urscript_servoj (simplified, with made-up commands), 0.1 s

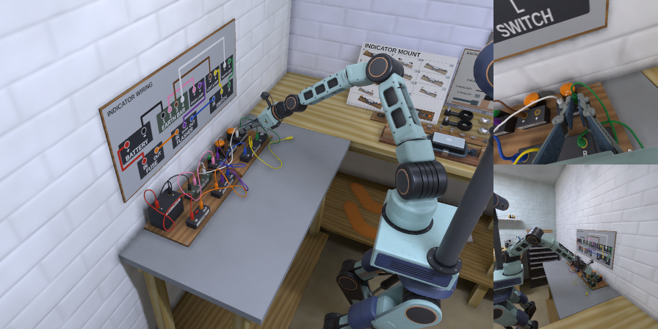R joints 60 55 40 91 -12 0 -30, 705 -308 69, 77 -4 -63, -6 -100 -1, 11. Torso joints 341. Base. Camera 147 967 1009, 31 -71 -63, -92 -40 0
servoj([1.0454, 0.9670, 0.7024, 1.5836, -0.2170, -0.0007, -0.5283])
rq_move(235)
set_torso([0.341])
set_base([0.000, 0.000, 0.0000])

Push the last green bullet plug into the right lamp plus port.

servoj([1.0304, 0.9906, 0.6818, 1.5670, -0.2198, 0.0174, -0.5309])
rq_move(255)
set_base([0.000, 0.000, 0.0003])
